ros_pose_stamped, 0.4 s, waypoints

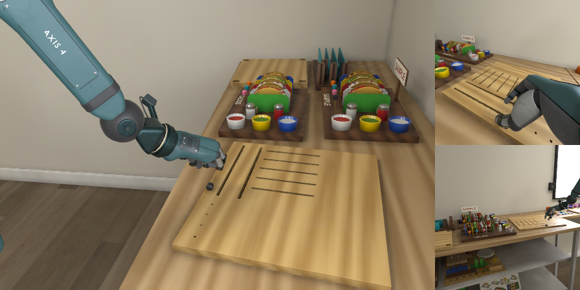R 402 -403 86, 57 -1 -82, -2 -100 0, 17, tips 15 25 124, 15 69 125, 7 44 74. Base. Camera -266 -574 495, 86 19 -46, 19 -98 -6
pose: {position: {x: 0.4024, y: -0.4027, z: 0.0857}, orientation: {x: 0.954, y: -0.008, z: 0.301, w: 0.000}}
gripper: {position: 0.0168}
thumb: {thumb_x: 0.0151, thumb_y: 0.0246, thumb_z: 0.1240}
index: {index_x: 0.0150, index_y: 0.0690, index_z: 0.1251}
middle: {middle_x: 0.0065, middle_y: 0.0438, middle_z: 0.0739}
base: {forward: 0.0000, left: 0.0000, turn_left: 0.000}

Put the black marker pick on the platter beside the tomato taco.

pose: {position: {x: 0.4009, y: -0.4012, z: 0.0295}, orientation: {x: 0.946, y: -0.024, z: 0.323, w: 0.005}}
gripper: {position: 0.0180}
thumb: {thumb_x: 0.0151, thumb_y: 0.0237, thumb_z: 0.1238}
index: {index_x: 0.0149, index_y: 0.0697, index_z: 0.1251}
